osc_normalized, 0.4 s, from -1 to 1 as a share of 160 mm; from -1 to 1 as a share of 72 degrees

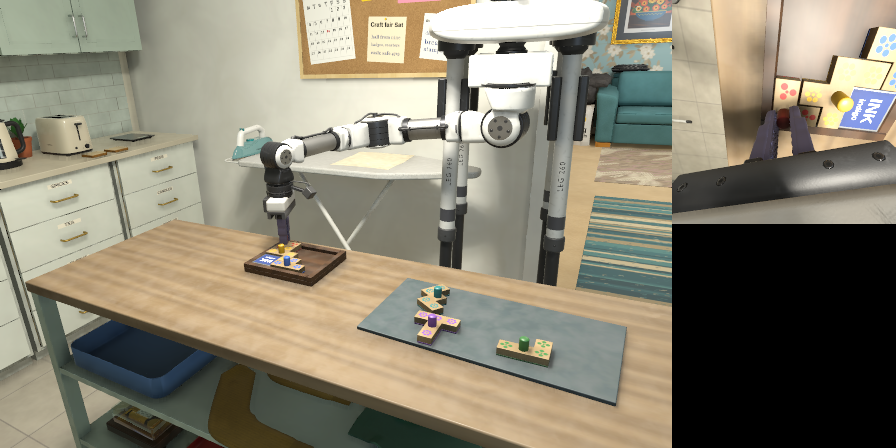R 527 -524 43, -1 0 -100, 98 20 -1, 15. Base. Camera 1597 47 518, -87 -34 -34, -35 94 -5

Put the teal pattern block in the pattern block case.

[-0.001, 0.000, 0.067, 0.000, 0.000, 0.000, 0.55, 0.000, 0.000, 0.000]
